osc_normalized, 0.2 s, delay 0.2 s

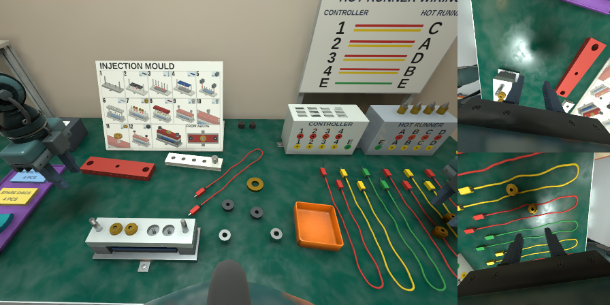R 379 -493 100, -1 1 -100, -100 0 1, 44. L 433 364 158, 0 -5 -100, 100 -1 0, 38. Base. Head 0 43. Camera 112 0 528, 73 0 -68, 0 -100 0

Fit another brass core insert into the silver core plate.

[0.001, -0.029, -0.063, 0.000, 0.000, 0.000, 0.20, 0.043, 0.055, -0.021, 0.026, 0.003, 0.001, 0.31, 0.000, 0.000, 0.000, 0.000, 0.000]
